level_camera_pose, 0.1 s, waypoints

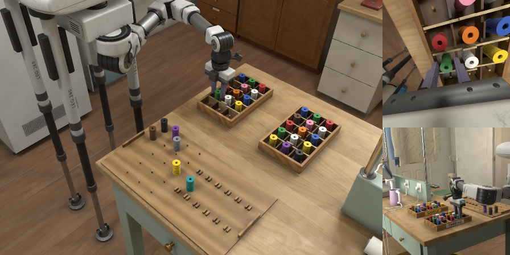R 113 920 1180, -1 100 0, 73 1 -69, 35. Base. Camera 1874, 1 69 73, 100 -1 0
R528730545499600500573501431035 B500500500

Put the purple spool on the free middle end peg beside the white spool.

R528724544499600500573500432035
